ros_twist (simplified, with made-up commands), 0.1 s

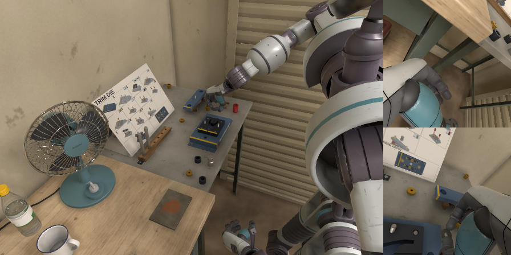R 470 -492 934, 3 -1 -100, 86 -51 3, 6, tips 24 38 134, 27 74 136, 9 55 79. L 220 25 778, -20 -90 -39, -87 -2 49, 40, tips 21 -27 153, 30 -88 155, 6 -88 154. Base. Camera 211 596 1695, 26 -74 -62, -95 -31 -4

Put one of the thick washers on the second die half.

right_twist: {linear: {x: 0.028, y: 0.206, z: 0.014}, angular: {x: -0.04, y: 0.06, z: -0.66}}
right_gripper: {position: 0.000}
right_thumb: {thumb_x: 0.000, thumb_y: 0.000, thumb_z: 0.000}
right_index: {index_x: 0.000, index_y: 0.000, index_z: 0.000}
right_middle: {middle_x: 0.000, middle_y: 0.000, middle_z: 0.000}
left_twist: {linear: {x: 0.000, y: 0.000, z: 0.000}, angular: {x: 0.00, y: 0.00, z: 0.00}}
left_gripper: {position: 0.040}
left_thumb: {thumb_x: 0.000, thumb_y: 0.000, thumb_z: 0.000}
left_index: {index_x: 0.000, index_y: 0.000, index_z: 0.000}
left_middle: {middle_x: 0.000, middle_y: 0.000, middle_z: 0.000}
cmd_vel: {linear: {x: 0.000, y: 0.000}, angular: {z: 0.00}}
